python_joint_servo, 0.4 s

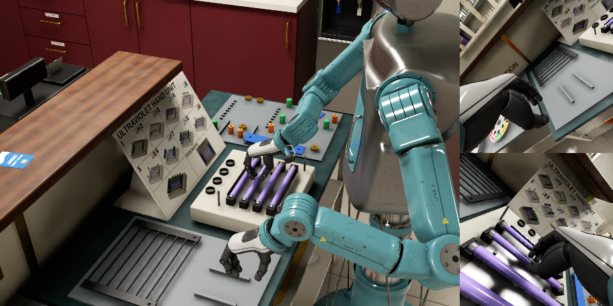R joints 40 18 -80 112 -4 -103 91, 391 -45 97, 8 -2 -100, 96 -26 9, 8, tips 15 35 123, 24 58 125, 7 58 124. L joints -24 48 36 124 62 -72 -5, 349 441 202, 0 0 -100, -98 18 0, 30, tips 15 -24 124, 23 -69 125, 7 -70 125. Torso joints 359. Base. Camera 227 1266 1070, 15 -81 -56, -99 -17 -2
right.servo_j([0.701, 0.307, -1.389, 1.953, -0.077, -1.803, 1.589])
right.gripper.move(0.008)
right.move_thumb(0.015, 0.035, 0.123)
right.move_index(0.024, 0.058, 0.125)
right.move_middle(0.007, 0.058, 0.124)
left.servo_j([-0.413, 0.831, 0.631, 2.168, 1.080, -1.262, -0.085])
left.gripper.move(0.030)
left.move_thumb(0.015, -0.024, 0.124)
left.move_index(0.023, -0.069, 0.125)
left.move_middle(0.007, -0.070, 0.125)
torso.move(0.359)
base.move(0.000, 0.000, 0.000)

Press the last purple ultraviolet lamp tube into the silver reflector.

right.servo_j([0.702, 0.307, -1.383, 1.963, -0.076, -1.810, 1.585])
right.gripper.move(0.020)
right.move_thumb(0.015, 0.030, 0.125)
right.move_index(0.024, 0.064, 0.125)
right.move_middle(0.006, 0.065, 0.125)
left.servo_j([-0.413, 0.832, 0.631, 2.169, 1.080, -1.262, -0.084])
left.move_thumb(0.015, -0.025, 0.124)
